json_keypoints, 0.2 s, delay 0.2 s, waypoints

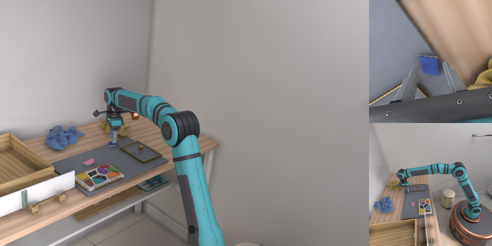R 920 58 48, 0 0 -100, 100 -10 0, 47. Base. Camera -672 705 916, 76 -51 -40, -51 -85 11
{"arm": {"points": [919.9, 57.6, 168.4, 887.0, 61.4, 48.4, 953.5, 54.7, 48.5]}, "base": [0.0, 0.0, 0.000]}

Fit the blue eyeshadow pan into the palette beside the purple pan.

{"arm": {"points": [919.0, 58.2, 154.0, 886.0, 62.0, 33.9, 952.5, 55.3, 34.0]}, "base": [0.1, 0.5, 0.000]}
